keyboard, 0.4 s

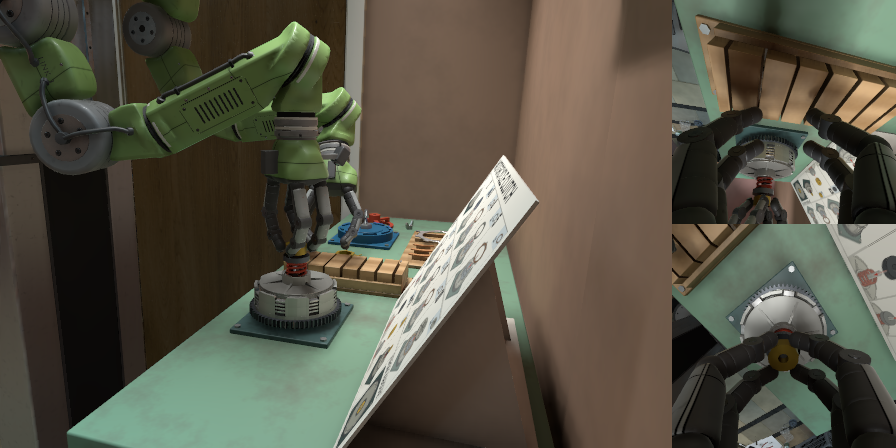R -53 184 665, 1 100 0, 62 -1 -78, 10, tips 19 -13 146, 18 13 146, -18 14 146, -18 -14 146. L -7 224 833, -3 90 -44, 100 0 -7, 41, tips 19 28 147, 18 -29 146, -18 -28 146, -18 28 146. Base. Camera 306, 1 23 97, 100 -2 0

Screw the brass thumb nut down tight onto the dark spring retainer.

R> q42 z12 thumb -1 -1 1 middle 0 1 0 L> x1
